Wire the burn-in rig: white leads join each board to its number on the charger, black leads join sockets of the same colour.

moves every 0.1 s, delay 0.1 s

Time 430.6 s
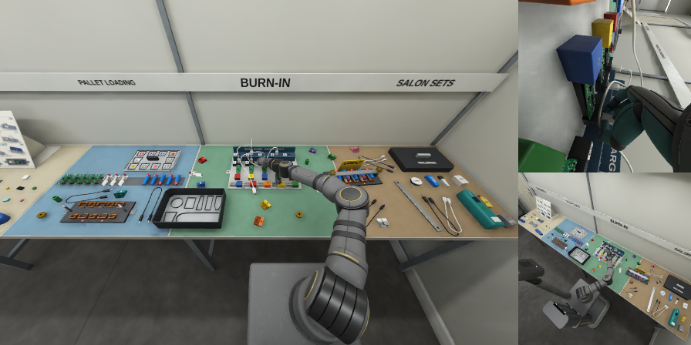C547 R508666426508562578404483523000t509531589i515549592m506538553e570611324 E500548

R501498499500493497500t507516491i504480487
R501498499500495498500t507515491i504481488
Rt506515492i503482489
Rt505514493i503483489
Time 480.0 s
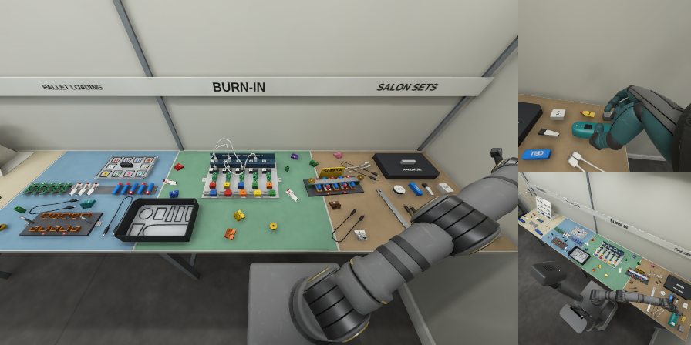C547 R692617342518584551594500466016t514519591i514559592m505536562e588574290 E500548

R494542503501500504500
R492551503502500505500t499494501
R492556504502500505500
R491558504502500505500
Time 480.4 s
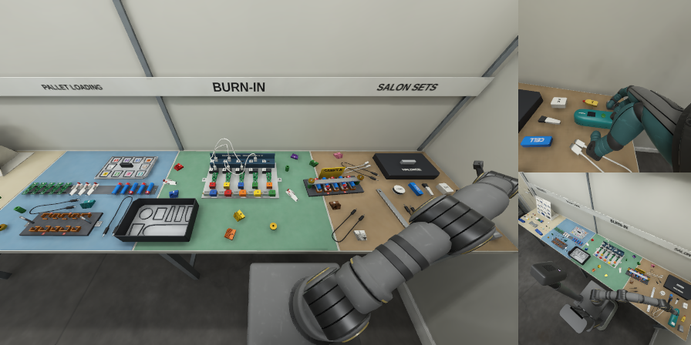C547 R690632343514584553594505466032t513509592i513570593m505536562e589576291 E500548

R492556504502500505500
R493550503501500504500
R494542502501500503500
R495530502501500502500
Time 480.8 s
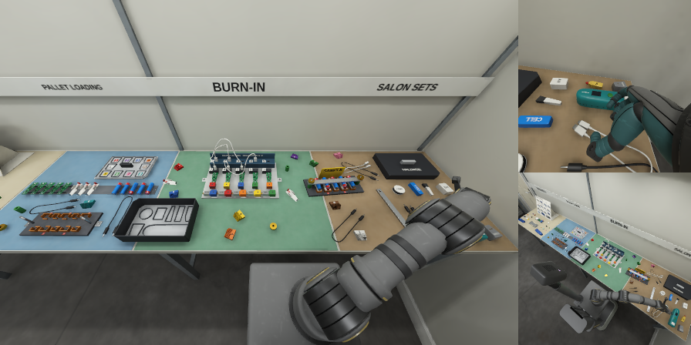C547 R687651344509583554593512466032t513508592i513570593m505536562e591582293 E500548

R496520501501500502500
R498511501
hold
hold
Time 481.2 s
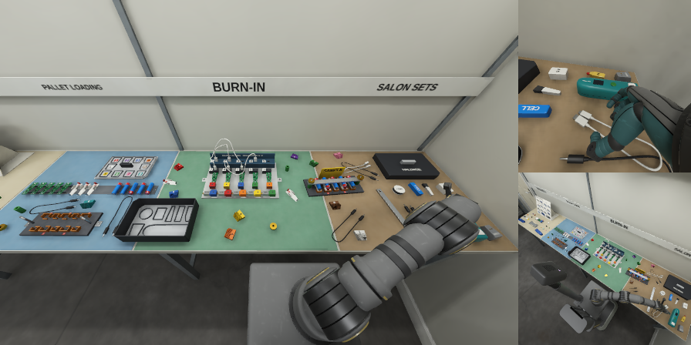C547 R686659344508583555593514466032t513508592i513570593m505536562e593585293 E500548

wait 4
R498500501
hold
hold
hold
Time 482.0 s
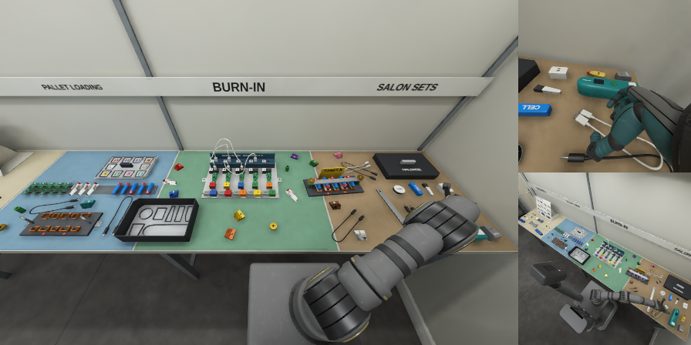C547 R686659345508583555593514466032t513508592i513570593m505536562e593585294 E500548

R495506502500500502500
R490514504501501503500
R486522506502501505500
R486525506502501505500
R490523505
